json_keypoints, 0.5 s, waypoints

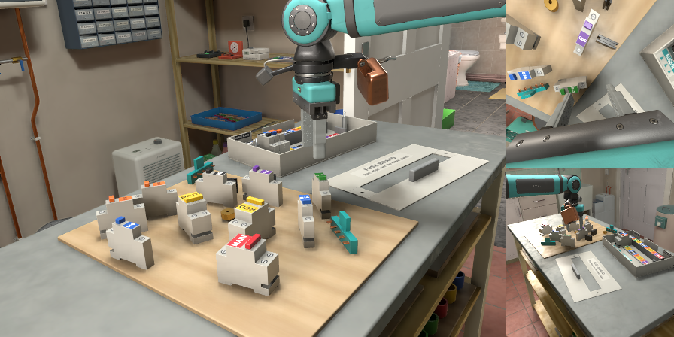R 707 181 115, 0 0 -100, 80 -60 1, 61. Base. Camera 235 829 377, 65 -67 -35, -73 -68 -6
{"arm": {"points": [706.8, 181.2, 235.3, 674.8, 205.2, 115.0, 739.8, 156.2, 115.5]}, "base": [0.0, 0.0, 0.000]}

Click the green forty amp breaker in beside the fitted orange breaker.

{"arm": {"points": [668.5, 207.1, 221.3, 638.4, 234.8, 101.3, 698.8, 180.2, 101.2]}}
